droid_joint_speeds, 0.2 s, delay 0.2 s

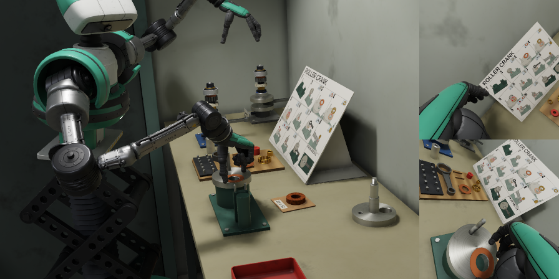R joints 29 60 -20 114 80 -70 -24, 470 -226 106, 1 1 -100, 58 82 2, 42, tips 15 7 124, 15 85 125, 6 44 74, -10 40 63, -21 39 58. L joints 105 71 -60 112 82 -94 38, 480 294 384, 0 -1 -100, -100 1 0, 96, tips 15 12 123, 21 -106 124, 4 -106 125, -13 -107 122, -28 -104 102. Torso joints 228. Base. Camera 581 -1564 660, -12 94 -32, 99 10 -8

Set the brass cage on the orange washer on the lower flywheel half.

[0.07, 0.01, 0.02, 0.02, 0.04, -0.07, 0.04, 0.56, 0.000, 0.000, 0.000, 0.000, 0.000, 0.000, 0.000, 0.000, 0.000, 0.000, 0.000, 0.006, 0.000, 0.000, 0.000, 0.00, 0.00, 0.00, 0.00, 0.00, 0.00, 0.00, 0.00, 0.000, 0.000, 0.000, 0.000, 0.000, 0.000, 0.000, 0.000, 0.000, 0.000, 0.000, 0.000, 0.000, 0.000, 0.000, 0.000, 0.000, 0.000, 0.00]
